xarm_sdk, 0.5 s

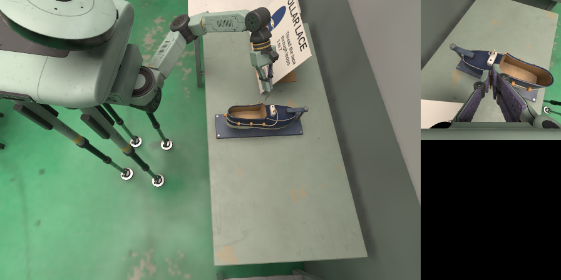R 706 117 213, 36 -54 -76, -82 -57 2, 5. Base. Camera 560 -453 1024, -5 35 -93, 99 15 0
arm.set_servo_cartesian([706.4, 117.5, 212.9, 178.8, -40.3, -54.8])
arm.set_gripper_position(35)
base.move(0.0, 0.0, 0.0)

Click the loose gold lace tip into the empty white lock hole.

arm.set_servo_cartesian([706.3, 117.5, 212.7, 178.8, -40.2, -54.7])
arm.set_gripper_position(2)
base.move(0.1, -0.1, 0.0)
